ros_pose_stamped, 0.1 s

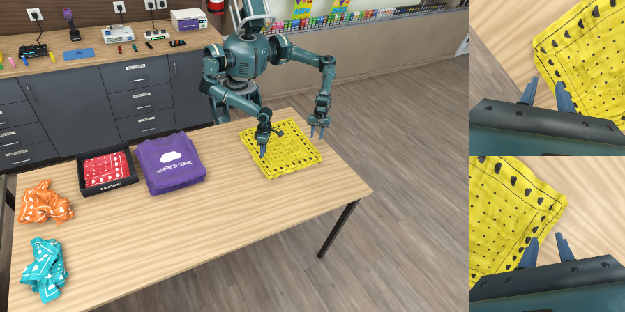R 602 -174 99, 20 0 -98, 72 -67 15, 35. L 602 159 99, 20 -2 -98, -73 -67 -14, 35. Base. Camera 1424 -791 1102, -61 34 -72, 43 90 6
right_pose: {position: {x: 0.6015, y: -0.1739, z: 0.0994}, orientation: {x: 0.910, y: 0.402, z: 0.090, w: 0.041}}
right_gripper: {position: 0.0348}
left_pose: {position: {x: 0.6024, y: 0.1591, z: 0.0990}, orientation: {x: -0.909, y: 0.403, z: -0.097, w: 0.034}}
left_gripper: {position: 0.0349}
base: {forward: 0.0000, left: 0.0000, turn_left: 0.000}

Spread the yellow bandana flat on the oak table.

right_pose: {position: {x: 0.5930, y: -0.1738, z: 0.0997}, orientation: {x: 0.894, y: 0.439, z: 0.078, w: 0.036}}
left_pose: {position: {x: 0.5935, y: 0.1602, z: 0.0993}, orientation: {x: -0.892, y: 0.442, z: -0.084, w: 0.032}}
base: {forward: 0.0000, left: -0.0002, turn_left: 0.000}
